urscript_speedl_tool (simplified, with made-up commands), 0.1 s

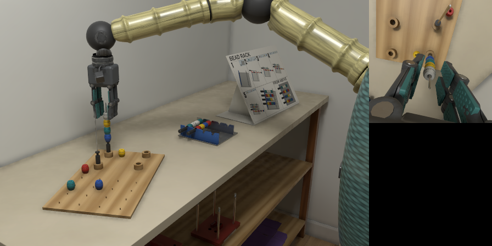R -243 380 1197, 0 100 0, -97 0 25, 32. Base. Camera 541, 0 33 94, 100 -1 0

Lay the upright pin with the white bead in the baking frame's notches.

speedl(in_tool([0.007, -0.001, -0.078, 0.07, -0.43, 0.00]), a=5)
rq_move(181)
set_base([0.000, 0.000, 0.00])
